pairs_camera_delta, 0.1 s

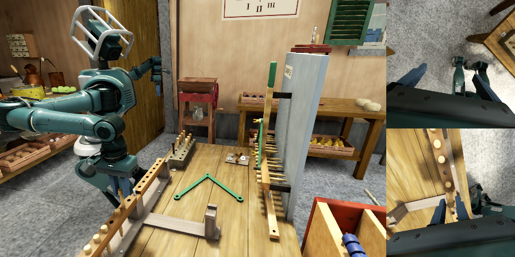R -217 192 607, 1 93 37, -97 -9 25, 23. L -244 -249 1386, 0 93 37, 23 36 -91, 110. Base. Camera 571, -1 -93 -37

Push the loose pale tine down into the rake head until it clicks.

R: position x=+0 y=-11 z=-4 | L: position x=+0 y=+0 z=+0 | base forward=+0 left=+0 turn_left=+0.0
